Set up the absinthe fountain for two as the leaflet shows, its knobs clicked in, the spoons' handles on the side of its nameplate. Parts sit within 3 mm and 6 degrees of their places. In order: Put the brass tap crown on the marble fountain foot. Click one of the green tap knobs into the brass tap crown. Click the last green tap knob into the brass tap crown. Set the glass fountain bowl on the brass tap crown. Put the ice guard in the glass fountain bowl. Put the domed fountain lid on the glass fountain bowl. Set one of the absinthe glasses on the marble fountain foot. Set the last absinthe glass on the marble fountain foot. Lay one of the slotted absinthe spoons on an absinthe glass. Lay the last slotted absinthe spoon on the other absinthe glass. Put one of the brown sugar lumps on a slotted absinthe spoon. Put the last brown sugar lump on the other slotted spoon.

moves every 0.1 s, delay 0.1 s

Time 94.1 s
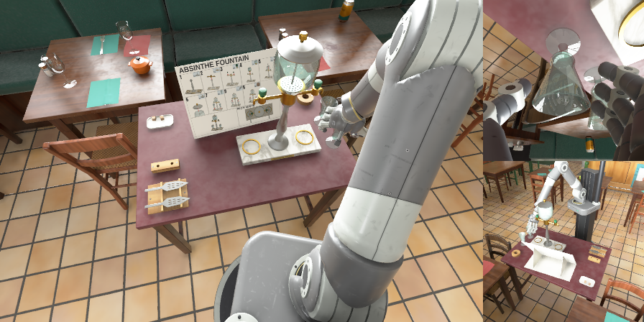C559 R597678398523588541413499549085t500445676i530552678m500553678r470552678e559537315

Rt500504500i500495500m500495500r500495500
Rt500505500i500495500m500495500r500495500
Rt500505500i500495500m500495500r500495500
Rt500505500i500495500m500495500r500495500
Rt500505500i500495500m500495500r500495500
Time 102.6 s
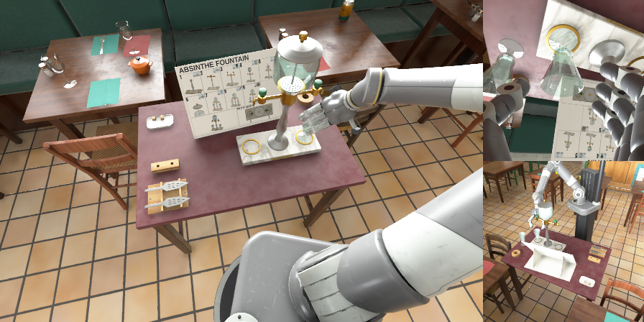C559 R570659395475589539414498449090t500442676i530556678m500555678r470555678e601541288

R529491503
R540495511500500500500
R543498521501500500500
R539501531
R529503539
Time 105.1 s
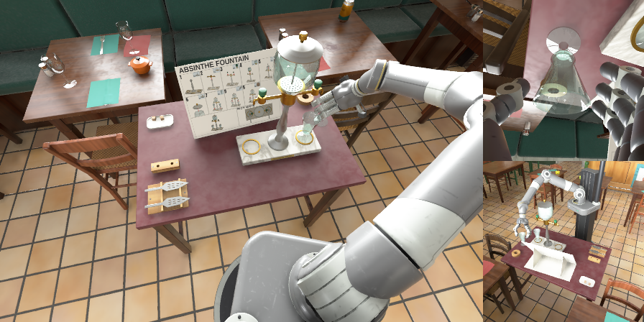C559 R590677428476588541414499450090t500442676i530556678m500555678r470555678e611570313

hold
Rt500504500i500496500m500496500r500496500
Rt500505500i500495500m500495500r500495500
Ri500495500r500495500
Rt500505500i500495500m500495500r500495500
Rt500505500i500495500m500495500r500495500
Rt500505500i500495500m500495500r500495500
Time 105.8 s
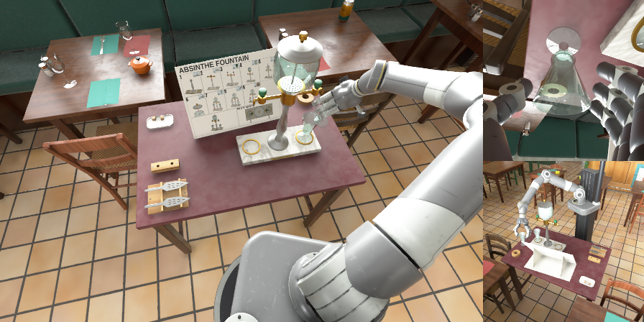C559 R590677429476588541414499450081t500446676i530550678m500551678r470550678e611571313

Rt500505500i500495500m500495500r500495500
Rt500505500i500495500m500495500r500495500
Rt500505500i500495500m500495500r500495500
Rt500505500i500495500m500495500r500495500
Rt500505500i500495500m500495500r500495500
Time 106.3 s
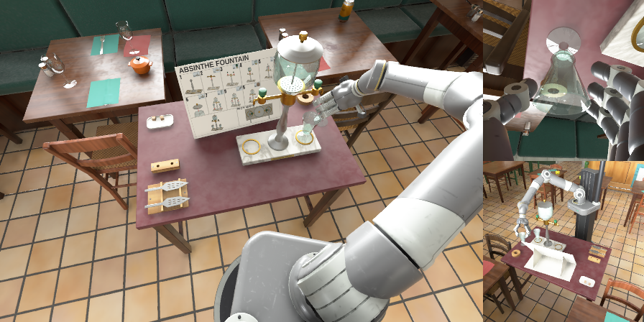C559 R590677429476588541414499450067t500453676i530543678m500543678r470543678e611571313

Rt500505500i500495500m500495500r500495500
Rt500505500i500495500m500495500r500495500
Rt500505500i500495500m500495500r500495500
Rt500500499i500495500m500494500r500495500
Rt500499500i500495500m500499500r500495500
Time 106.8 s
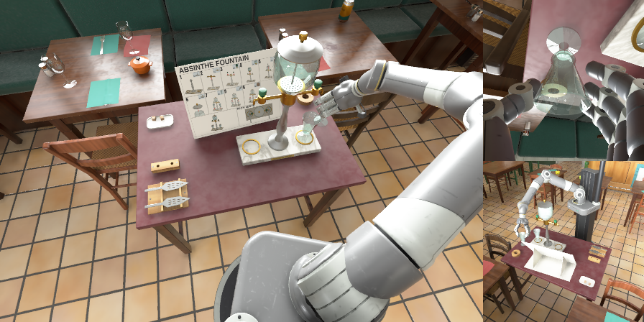C559 R590677429476588541414500450055t500458676i530536678m500537678r470536678e611571313

Ri500495500r500495500
R500500500i500495500r500495500
Ri500495500r500495500
Ri500495500r500499500
Ri500495500
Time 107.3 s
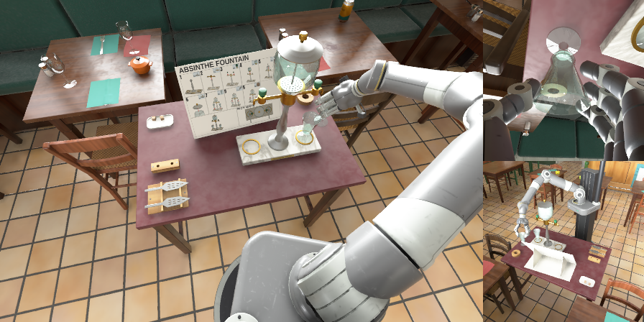C559 R590677429476588541414499450056t500457676i530529678m500537679r470530678e611571313

Ri500495500
Ri500495500
Ri500495500
Ri500495500
Ri500495500
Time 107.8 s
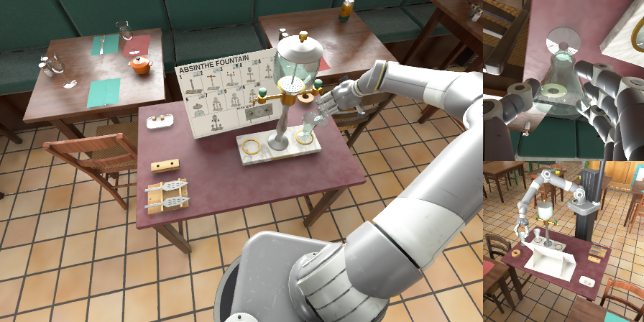C559 R590677429476588541414499450056t500457676i530522678m500537679r470530679e611571313

Rt500504499i500499499m500497499r500497499
Rt500511497i500497498m500494498r500493498
Rt500518496i500494497m500491498r500490497
Rt500518496i500492497m500491498
R500498500t500518496m500490498r500490497
R500490500
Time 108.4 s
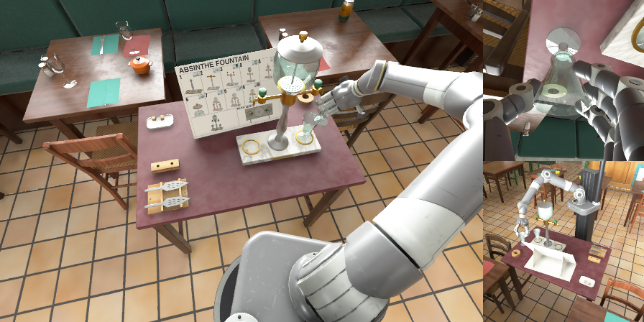C559 R590678429476588541414499450052t500460675i530520677m500535678r470529678e611571313

R500479500
R498466500i500492498r500490498
R495457502499501499500
R490451504498503499500
R485448506498504499500
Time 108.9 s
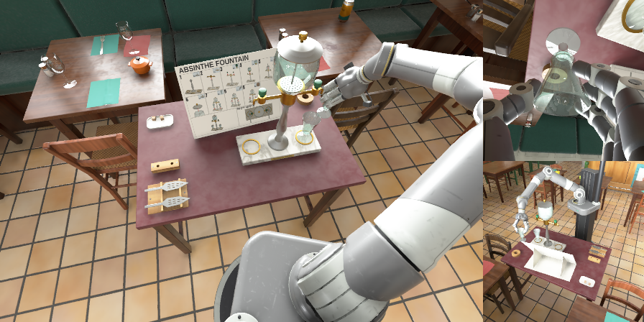C559 R588661429477589540413500451052t500460675i530519678m500535678r470528678e608563310

R481448507497505499500
R478449508496506499500
R475451509496507499500
R472452509497507498500
R470454508497508498500
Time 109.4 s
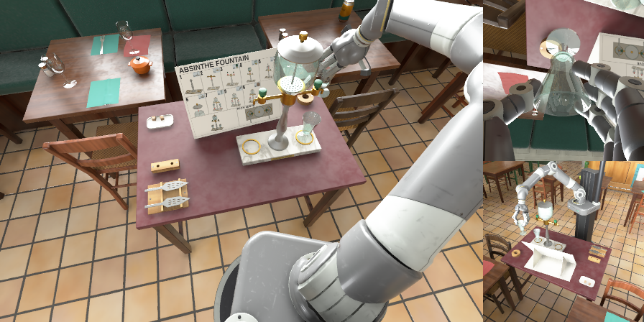C559 R577633433483591537408499461052t500460675i530519678m500535678r470528678e593549311

R467456507497509499500
R465457506497509499500
R463458505497509499500
R461460504497510499500
R459463502497511499500
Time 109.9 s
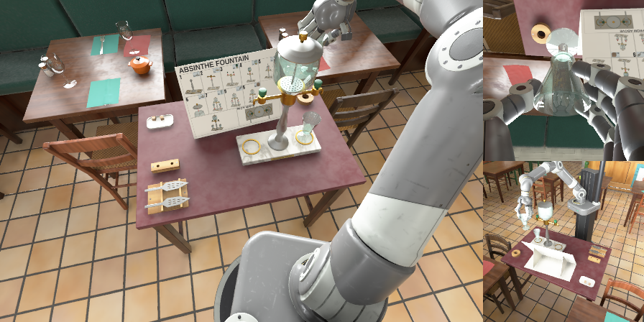C559 R558609436492594534402499478052t500460675i530519678m500535678r470528678e575541314

R457465499498511500500
R456468496499511500500
R454471492499512500500
R452475488500512500500
R452481483501512499500
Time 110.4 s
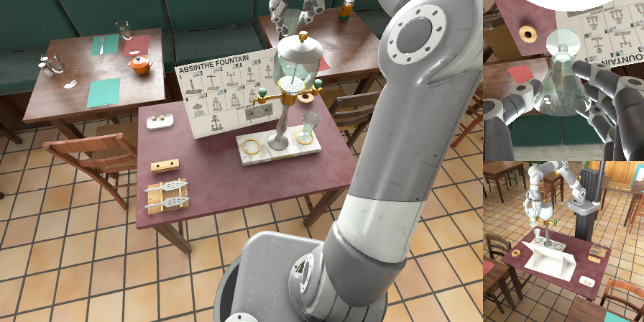C559 R533592433499595533400499501052t500460675i530519678m500535678r470528678e558537316

R452486478501512499500
R453493473502511500500
R455500469502510500500
R460508464502510499500
R464514461503510499500
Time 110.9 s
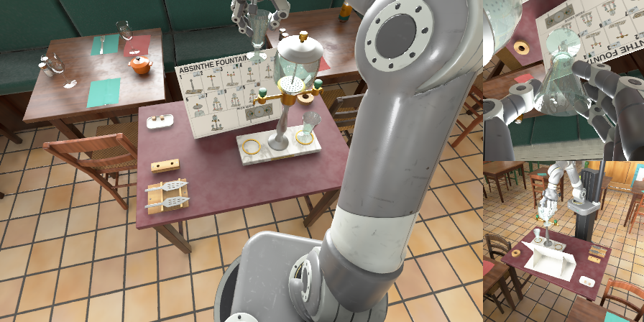C559 R508588419507593535403499522052t500460675i530519678m500535678r470528678e545530307

R469520460503509499500
R475525459503508499500e494488475
R480531460503507499500
R484534460502506499500
R488537462502505499500
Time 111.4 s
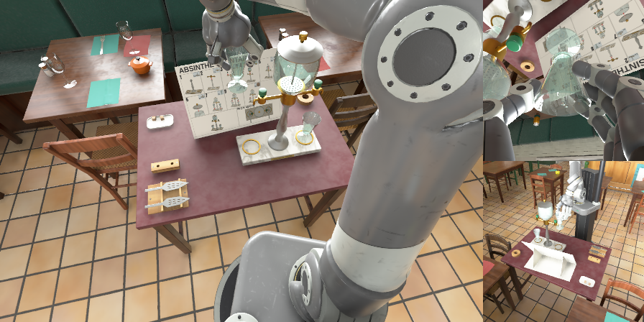C559 R493602397516590540407500538052t500460675i530519678m500535678r470528678e540522292

R493540464502505499500
R498543467501504500500
R501545471501504500500
R505547477501503499500
R509549483501503499500
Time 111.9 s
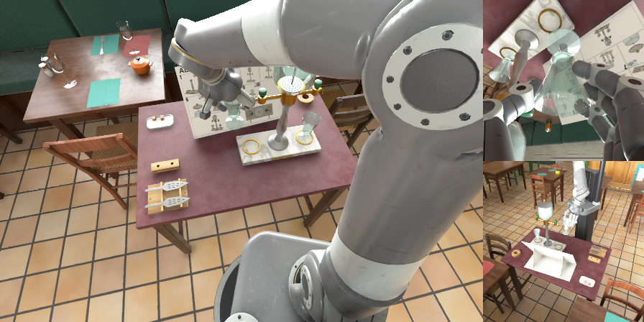C559 R492626379521588542411499546052t500460675i530519678m500535678r470528678e537520285

R513551490
R517551498500502500500
R519548508
R520545516
R520539521e503518535
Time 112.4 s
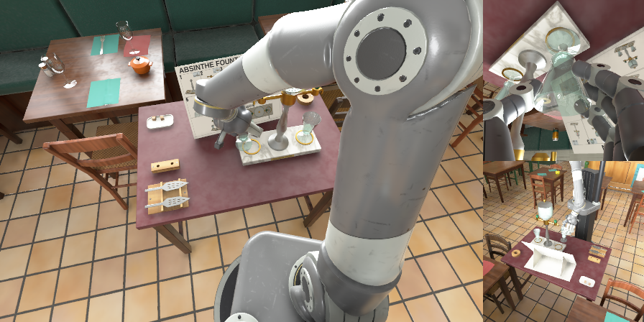C559 R499652377523588542413500549052t500460675i530519678m500535678r470528678e535525296

R518532524e504518532
R513522520e502514522
R508512513i500491496
R504504507
R502500502500501500500
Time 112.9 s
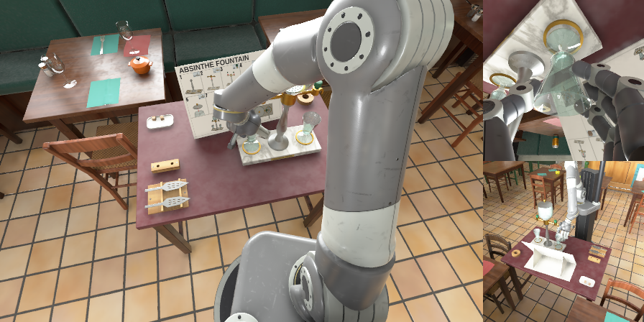C559 R507668388523588541413500549052t500460675i530519677m500535678r470528678e536533311

hold
R500499500501500500500
hold
hold
R500500500499500501500
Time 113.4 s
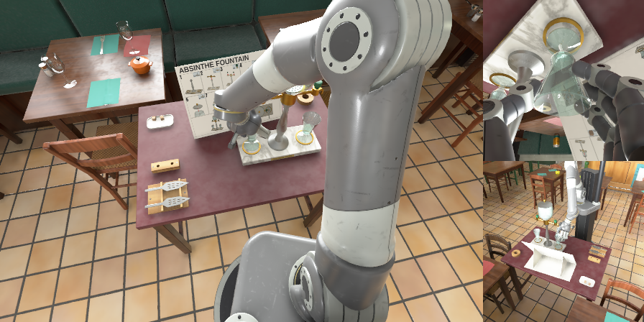C559 R508668388523588542413499549052t500460675i530519677m500535678r470528678e536533311

R500501500
R501502500498500501500
hold
R500500500
hold
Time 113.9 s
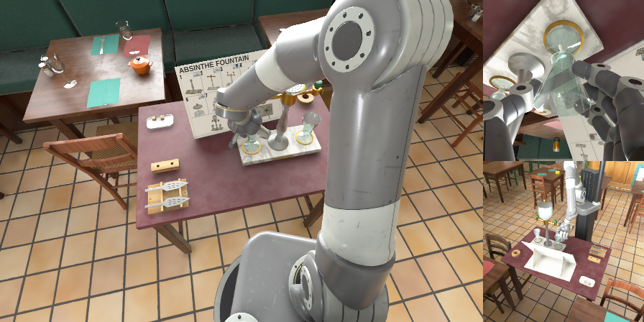C559 R508669388522589540413499549052t500460675i530519677m500535678r470528678e537534312

R500503500
R500507500
R500506500
R500504500
hold
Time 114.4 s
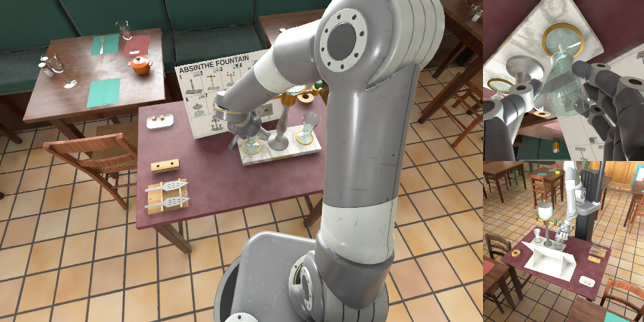C559 R508672388522589540413499549052t500460675i530519677m500535678r470528678e536535313

hold
Rt500515497i500495498r500494498
Rt500507502i500505502m500499502r500507503
Rt500486507i500538508m500517505r500542504
Rt500461505i500584494m500539504r500576492
R500501500t500450499i500590480m500545500r500583478
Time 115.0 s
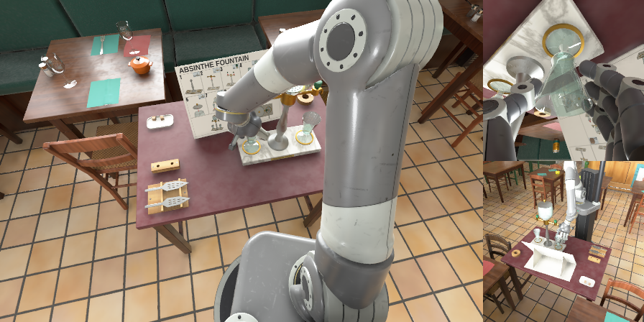C559 R508672388522589540413499549066t500455680i530540684m500544682r470551683e536535314

Rt500460494i500557480m500533496
Rt500480495m500521495
Rt500491497i500512491r500507494
Rt500495498i500510492r500505496
R500499499t500501498i500510492m500497499r500505495
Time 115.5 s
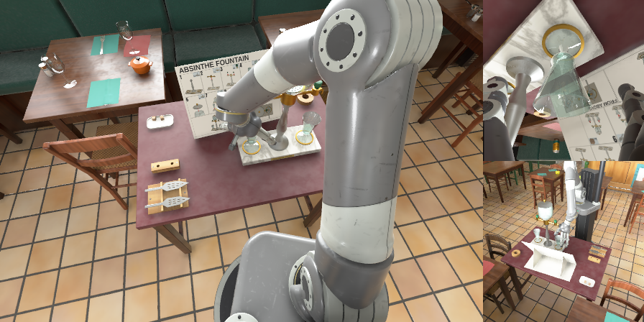C559 R508672388522589540413499549152t500410677i530617663m500589679r470620662e536535314

R498492496t500510499m500489500
R496484493t500510499i500503498m500489499
R495479491t500510499m500489499
R495477490t500508500m500489500
R495475489t500508500m500488500
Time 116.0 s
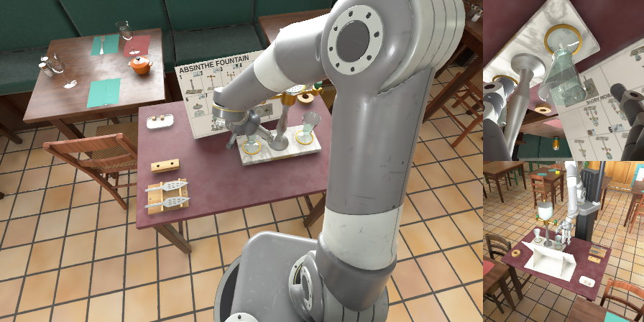C559 R506665385522589540413499549131t500421676i530625656m500575678r470624657e537532309

R493476489499501500500t500507500m500487500
R488482487499502501500t500507500m500488500
R481490484499503501500t500507499m500488500
R471496478497505501500t500508499m500488500
R463501474496507502500t500508500m500488500
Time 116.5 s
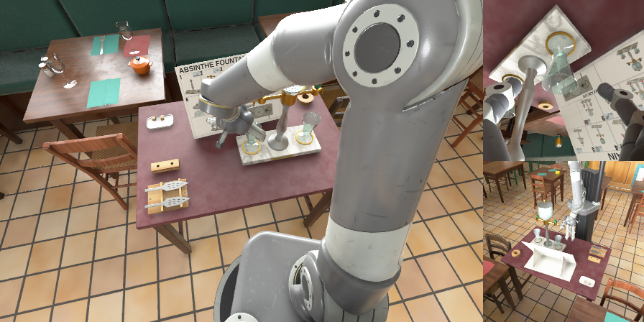C559 R499655377522590538415498552102t500431676i530625657m500556678r470624657e536526300

R459505473496509504500t500509500m500488494
R458508472495510504500t500510500m500488488
R458510472495511505500t500510500m500487483
R458512473495512506500t500510500m500489488e485513516
R459514474495513506500t500509499m500489494
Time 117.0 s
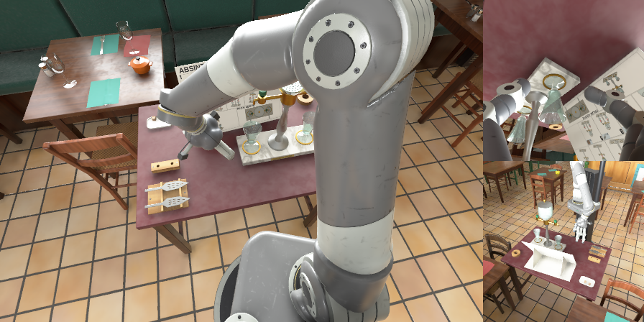C559 R478658362521594528425498566072t500443676i530625657m500537666r470624657e528530303

R459515474495513507500t500512492m500490498
R459516474495513507500t500512487m500494499
R459517474496513507500t500512484m500495500
R459518476496513507500t500511488m500495500
R460519476496513508500t500509493m500496500
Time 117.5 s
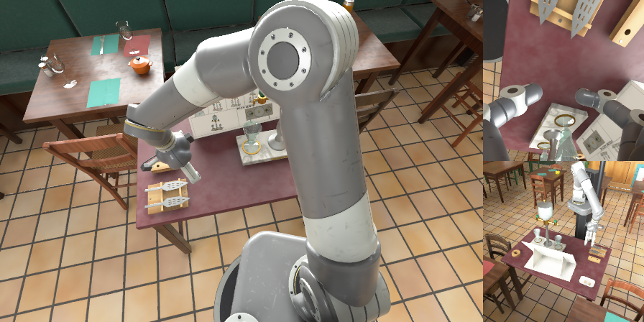C559 R453668345515598513447497585039t500462662i530625657m500524660r470624657e517538311

R461520475497512508500t500507498
R461521475498512508500t500506500
R460522475499511507500t500505501e479517507
R462523476499510507500t500503500m500498499e478518506
R466522479499509506500t500504499i500496503m500493497r500497503
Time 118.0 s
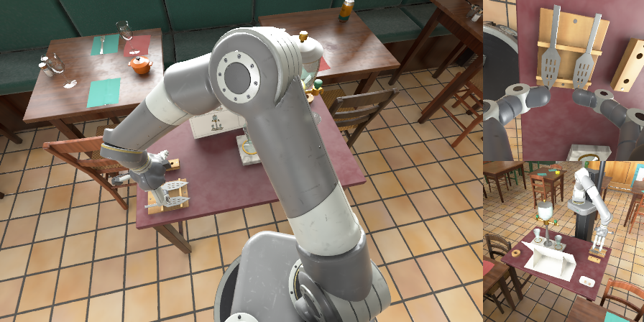C559 R431680331505600506469496595026t500472658i530625657m500521660r470624657e504547316

R472521482499506505500t500501500i500499500m500499500r500501500
R481521489500503504500t500504499i500497503m500495498r500497503
R491520496500502502500t500503501i500503498m500504502r500501499
R497517499
R500515501
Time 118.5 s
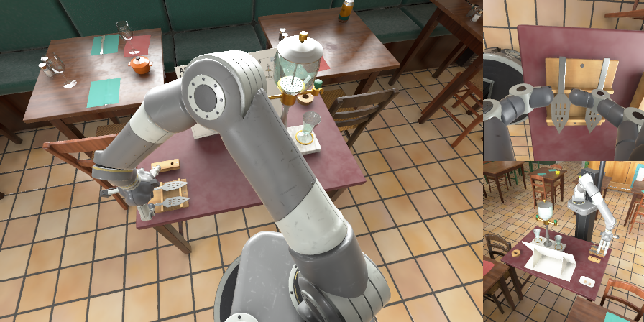C559 R419692324500600505479495598019t500476658i530624658m500518659r470623658e493556316

R501508500
R501502500
hold
R500500500
R500501500
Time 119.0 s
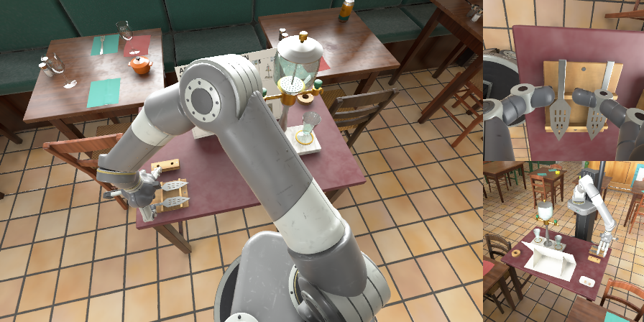C559 R419695324499600505478495597021t500477658i530625657m500521660r470624657e492558317

R500507499500499501500
R501514499501499501500
R501515500
R500512500
R500506500
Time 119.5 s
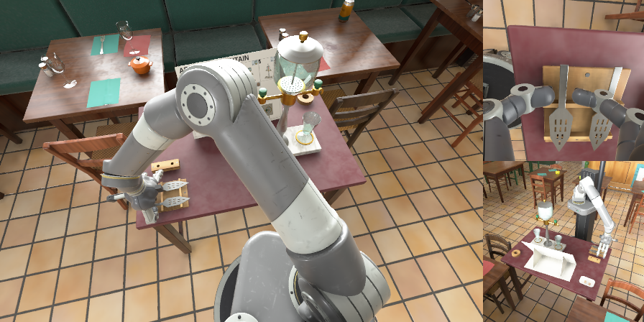C559 R419701324499600506477494597021t500477658i530625657m500521660r470624657e490561317

R500502500
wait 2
Rt500505500m500495500
hold
Rt500505500m500495500
Rt500504500m500495500
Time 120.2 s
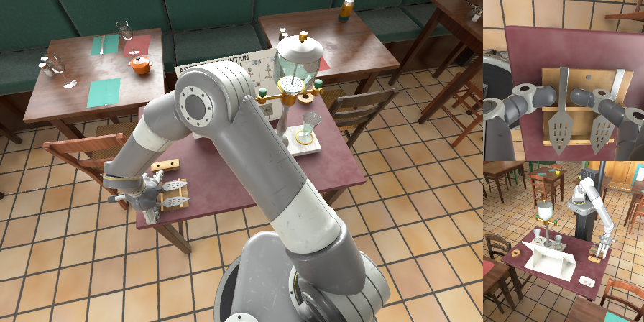C559 R419702324498600506477494597015t500480658i530625657m500518660r470624657e489562318

Rt500503500m500495500
Rt500503500m500495500
Rt500499500m500499500
Rt500501499i500499501m500497498r500499501
Rt500503497i500496504m500494496r500494505
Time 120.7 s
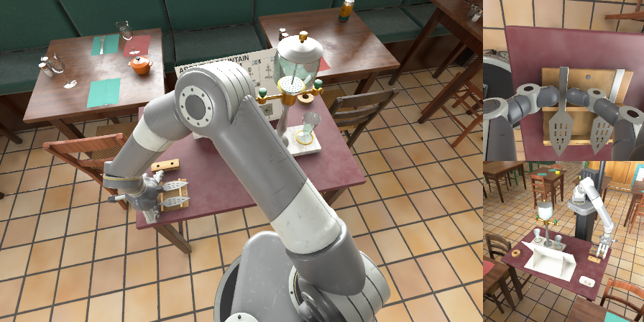C559 R419702324498600506477494597007t500483659i530625657m500513661r470624657e489562318

Rt500504497i500491508m500493496r500493506
R500495500i500491507r500492506
R500486500t500505498i500492506m500493497r500492506
R502479501500499500500t500503499i500492506m500496498r500492506
R504476502500498500500t500502500i500492505m500497499r500492505
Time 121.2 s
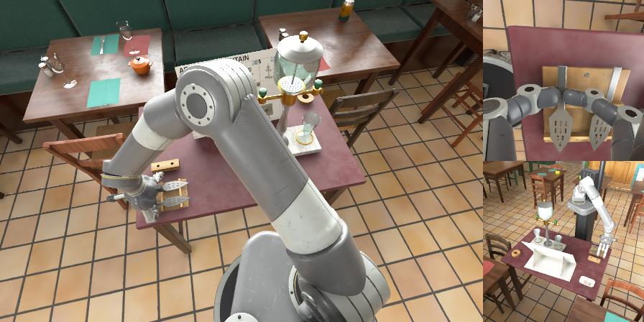C559 R419700324498600506477494597002t500484657i530616664m500510659r470617663e490560317

R510473504500494500500i500495503r500492505
R520468507500489500500t500502499i500499500r500495503e530479502
R529465511499485500500t500503499i500499500m500496498r500498501e538476503
R535465513499482499500e541475500
R538468514500482499500r500501499
